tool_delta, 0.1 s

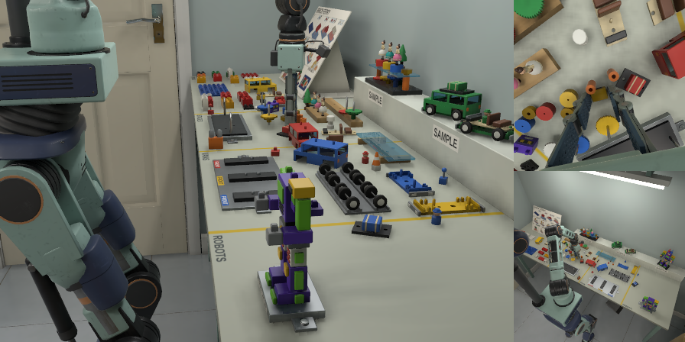R 81 321 1395, -1 100 -1, -14 -1 -99, 35. Base. Camera 349, 0 32 95, 100 1 0

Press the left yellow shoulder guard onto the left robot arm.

R500500502500500500500 B500500500
